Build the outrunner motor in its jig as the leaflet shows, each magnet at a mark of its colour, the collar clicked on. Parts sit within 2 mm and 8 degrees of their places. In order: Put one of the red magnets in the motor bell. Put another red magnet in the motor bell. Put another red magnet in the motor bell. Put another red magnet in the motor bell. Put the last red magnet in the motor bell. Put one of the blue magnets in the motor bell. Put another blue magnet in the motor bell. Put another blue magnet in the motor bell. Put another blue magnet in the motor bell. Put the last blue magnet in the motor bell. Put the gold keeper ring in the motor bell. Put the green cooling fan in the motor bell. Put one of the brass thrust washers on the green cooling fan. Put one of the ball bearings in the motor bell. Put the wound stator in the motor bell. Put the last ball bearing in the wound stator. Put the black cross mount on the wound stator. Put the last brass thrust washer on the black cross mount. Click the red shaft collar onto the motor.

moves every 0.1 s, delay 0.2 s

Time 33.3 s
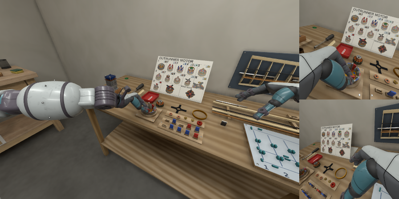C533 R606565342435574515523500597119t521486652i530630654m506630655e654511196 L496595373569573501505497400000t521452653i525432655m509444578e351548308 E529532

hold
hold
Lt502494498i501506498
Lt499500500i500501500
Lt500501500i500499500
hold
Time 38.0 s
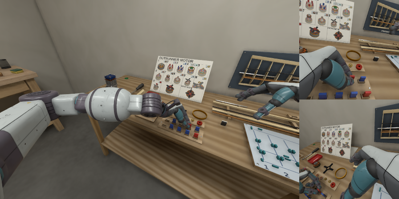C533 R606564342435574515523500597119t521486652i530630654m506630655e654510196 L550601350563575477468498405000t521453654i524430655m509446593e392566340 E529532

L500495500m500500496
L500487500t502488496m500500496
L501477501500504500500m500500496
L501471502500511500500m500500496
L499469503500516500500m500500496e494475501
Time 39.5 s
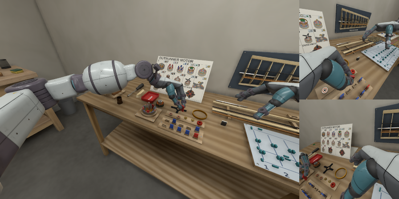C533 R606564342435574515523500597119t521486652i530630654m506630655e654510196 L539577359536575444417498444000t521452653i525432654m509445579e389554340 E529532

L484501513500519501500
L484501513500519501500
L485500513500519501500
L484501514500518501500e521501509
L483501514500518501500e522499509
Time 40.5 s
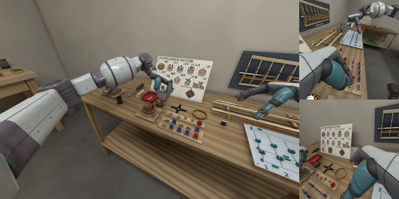C533 R606564342435574515523500597119t521486652i530630654m506630655e654510196 L518577374493575434400499510000t521452653i525432654m509445579e408557348 E529532

L484523511500509502500e510505502
L490527507
L496523503
L499515500
hold
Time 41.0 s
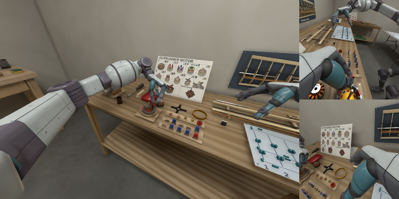C533 R606564342435574515523500597119t521486652i530630654m506630655e654510196 L509586380480574436404499528000t521452653i525432654m509445579e415559350 E529532

L500501500
hold
hold
L500503500500501500500
L500505501499502501500
L500506501
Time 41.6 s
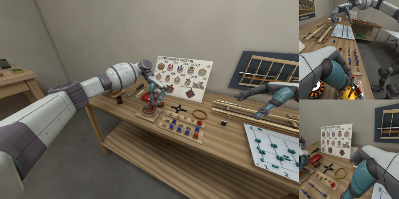C533 R606564342435574515523500597119t521486652i530630654m506630655e654510196 L509589380480574436404498528000t521452653i525432654m509445579e415561350 E529532

L500506500
L499506500
L499504500
L501503499
L502503499
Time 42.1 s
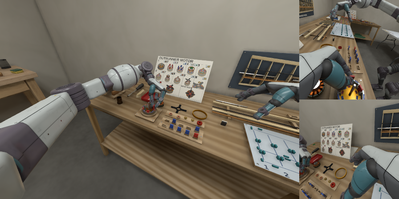C533 R606564342435574515523500597119t521486652i530630654m506630655e654510196 L509592380478574436405497530000t521452653i525432654m509445579e416562350 E529532

L502503499
L500504500
L500505500
L499506501
L499506501
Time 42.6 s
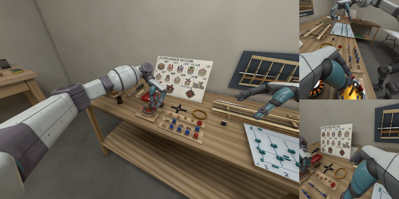C533 R606564342435574515523500597119t521486652i530630654m506630655e654510196 L509594380478574436405497530000t521452653i525432654m509445579e417563350 E529532

L500505500
L500503500
hold
hold
hold
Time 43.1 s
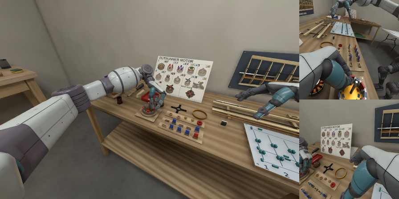C533 R606564342435574515523500597119t521486652i530630654m506630655e654510196 L509596380478574436404497530000t521452653i525432654m509445579e417564350 E529532

Lt502494498i501505498
Lt500501500i500501500
L501496500i500499500
L503490502e503493502
L504478503e504487503
L505464503e506484504
L509462497500498500500e501486502
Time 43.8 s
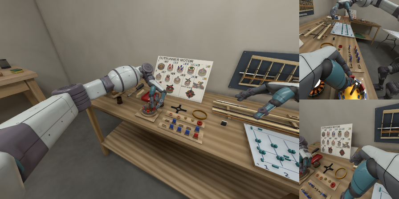C533 R606564342435574515523500597119t521486652i530630654m506630655e654510196 L510593381478574436404497529000t521454653i525430654m509445579e417563350 E529532

L514469487500493500500e491491499
L517481481500487500500e479496495
L517491480500483499500
L516499480500481499500
L515501481500480499500
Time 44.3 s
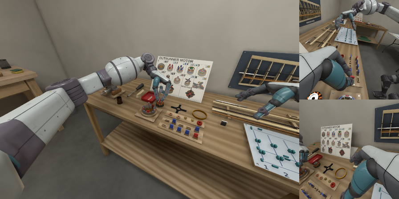C533 R606564342435574515523500597119t521486652i530630654m506630655e654511196 L517578376487574434401497517000t521453653i525430654m509445579e414557350 E529532

L514501482500479499500
L513500483500480499500
L512500483500480499500e471496488
L512500483500480499500e472493488
L512500483500480499500t501499499i500501499e474493488
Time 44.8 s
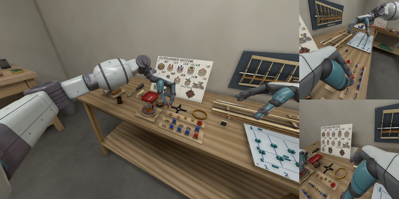C533 R606564342435574515523500597119t521486652i530630654m506630655e654511196 L526578366511574434402497481000t521453653i525430654m509445579e399558345 E529532

L512500483500480499500
L512501484500480500500
L513501483500480500500
L513500482501480499500i500499500m499501513
L513500482501480499500t501494499i501504499m500501510
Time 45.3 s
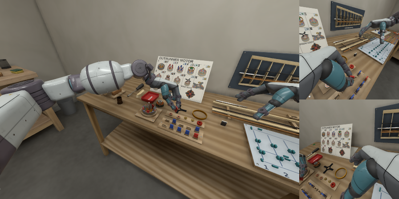C533 R606565342435574515523500597119t521486652i530630654m506630655e654511196 L534578357533574442415497447000t521453652i525430653m509445579e387554339 E529532

L514500481500481500500t501490497i501509497m500500504
L514500481500481500500m500500496
L515500480500481500500e506495504
L517500479500481500500m500500496e513499508
L519504477501480500500t501493498i501507498m500500496e522506512
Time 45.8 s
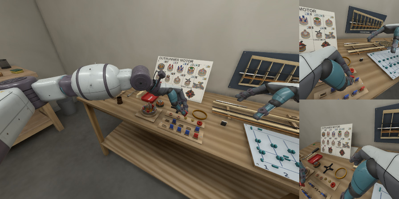C533 R606565342435574515523500597119t521486652i530630654m506630655e654511196 L542578348552575458440497420000t521451652i525431653m509446586e383551337 E529532

L521509476501480500500e531513515
L518519479500485500500m500500497e530517513
L514532485500493500500t501493498m500499497e521520508
L508540492t501495499i501505499e510523502
L502539497t501496499i501503499e502520498
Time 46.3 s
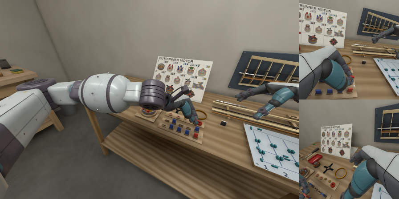C533 R606565342435574515523500597119t521486652i530630654m506630655e654510196 L552584337563574477467498406000t521451652i525431654m509445581e394555343 E529532

L500532499t501497499
L499524499t500499500i500501500m500500501
L500515500t499500500i499500500m500500502
L500507501t499500500m500500503
Lm500501504
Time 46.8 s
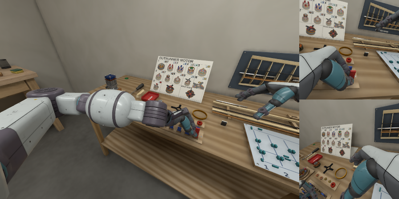C533 R606564342435574515523500597119t521486652i530630654m506630655e654510196 L553600336563574477468498405000t522452653i525430654m509445579e397564343 E529532

Lt500501500i500499500m500501505
Lm500501506
Lt500498500i500502500m500500505
Lt501492498i501507498m500500502
L501500500t502488496i502511496m500500497
